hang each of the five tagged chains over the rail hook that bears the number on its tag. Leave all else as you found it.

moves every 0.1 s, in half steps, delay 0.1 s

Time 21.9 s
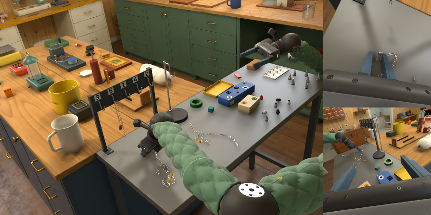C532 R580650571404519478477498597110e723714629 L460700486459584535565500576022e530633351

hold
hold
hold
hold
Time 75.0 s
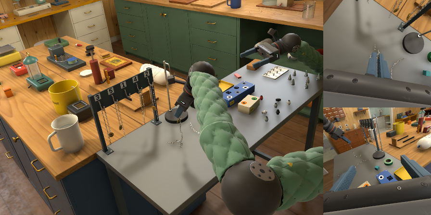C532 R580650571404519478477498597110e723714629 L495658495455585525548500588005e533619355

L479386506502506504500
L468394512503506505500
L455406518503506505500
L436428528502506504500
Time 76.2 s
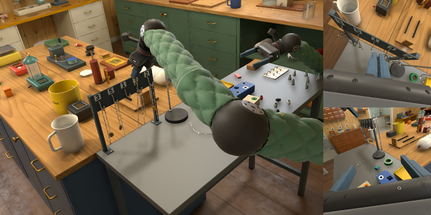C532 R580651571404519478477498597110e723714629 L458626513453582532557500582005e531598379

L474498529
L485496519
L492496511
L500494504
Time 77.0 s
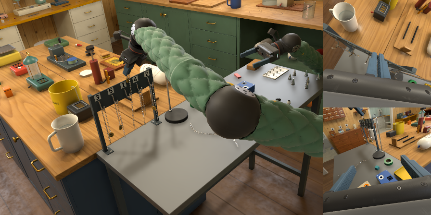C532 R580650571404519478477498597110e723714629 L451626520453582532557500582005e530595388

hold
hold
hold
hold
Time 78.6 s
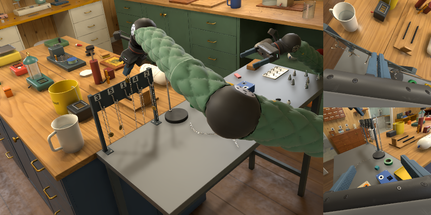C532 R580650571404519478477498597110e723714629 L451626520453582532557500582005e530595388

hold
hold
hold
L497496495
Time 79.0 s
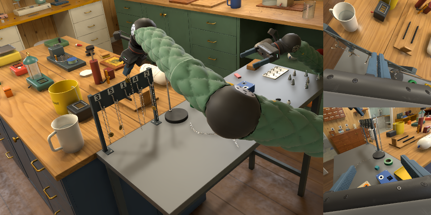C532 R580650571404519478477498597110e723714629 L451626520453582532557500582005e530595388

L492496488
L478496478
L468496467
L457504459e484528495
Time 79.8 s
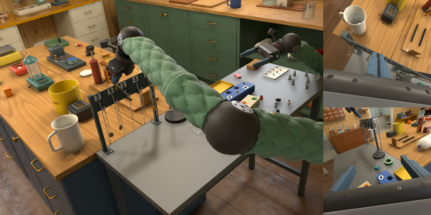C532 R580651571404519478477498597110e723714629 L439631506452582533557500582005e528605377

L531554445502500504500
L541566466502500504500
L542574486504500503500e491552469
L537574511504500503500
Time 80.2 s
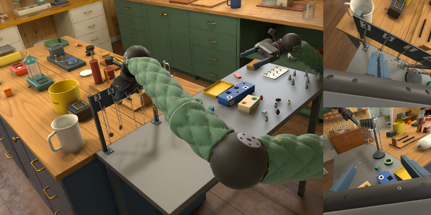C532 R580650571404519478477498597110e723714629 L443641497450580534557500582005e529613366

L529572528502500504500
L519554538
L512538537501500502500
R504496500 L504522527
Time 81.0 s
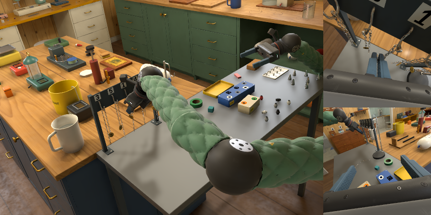C532 R580650571404519478477498597110e723714629 L449660506449578536557500582016e526617368

hold
hold
hold
hold
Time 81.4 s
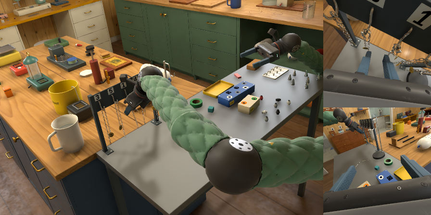C532 R580650571404519478477498597110e723714629 L449660506449578536557500582030e526617369

hold
L511494490500500500510
L519494479500500500520
L536490460e505528469
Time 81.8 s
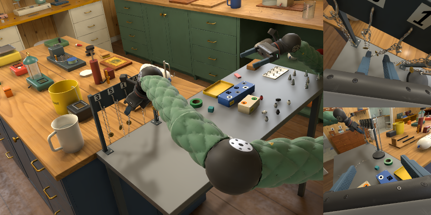C532 R580650571404519478477498597110e723714629 L450660505449578536557500582031e527618366

L548484445500498500518e508540454
L560474432e512558438
L563466429498500501500
L557462434
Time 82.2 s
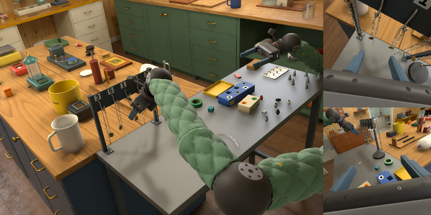C532 R580650571404519478477498597110e723714629 L460657493448578536557499582059e530631353

L544462449
L532470466
L522480480
L511490490
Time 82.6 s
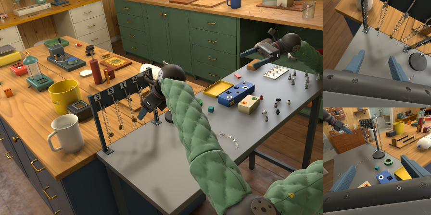C532 R580650571404519478477498597110e723714629 L468651484448578536557500582059e532639347

hold
hold
L504494498
hold
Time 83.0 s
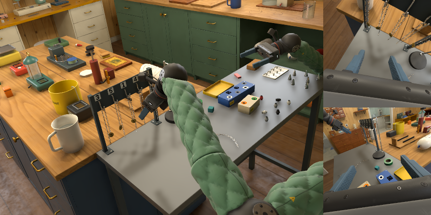C532 R580650571404519478477498597110e723714629 L469650483448578535557500582059e532639346

hold
hold
L503494501
hold
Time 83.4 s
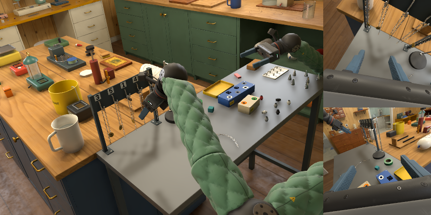C532 R580650571404519478477498597110e723714629 L469650483448578535557500582059e532639346

hold
hold
hold
hold
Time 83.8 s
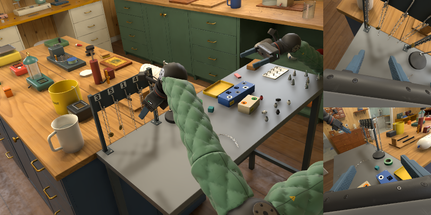C532 R580650571404519478477498597110e723714629 L469650483448578535557500582059e532639347

L504496500
hold
hold
hold
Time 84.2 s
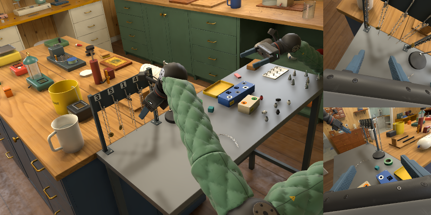C532 R580650571404519478477498597110e723714629 L469650484448578535557500582059e532639347

hold
hold
hold
hold
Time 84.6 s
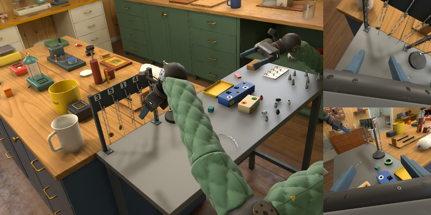C532 R580650571404519478477498597110e723714629 L469650484448578535557500582059e532639347

hold
hold
hold
hold
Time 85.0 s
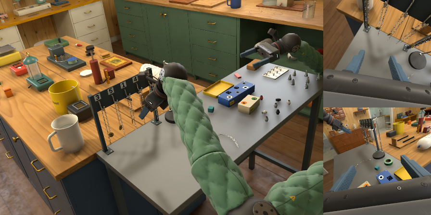C532 R580650571404519478477498597110e723714629 L469650484448578535557500582059e532639347

hold
hold
hold
hold
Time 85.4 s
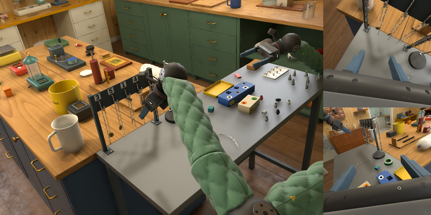C532 R580650571404519478477498597110e723714629 L469650484448578535557500582059e532639347

hold
hold
hold
hold
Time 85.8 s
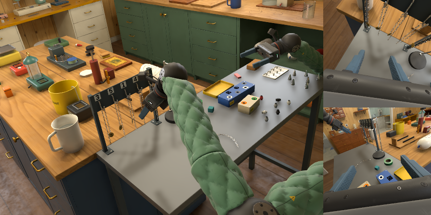C532 R580650571404519478477498597110e723714629 L469650484448578535557500582059e532639347

hold
hold
hold
hold
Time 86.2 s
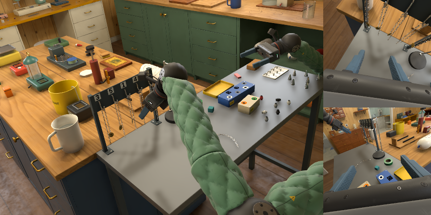C532 R580650571404519478477498597110e723714629 L469650484448578535557500582059e532639347

done
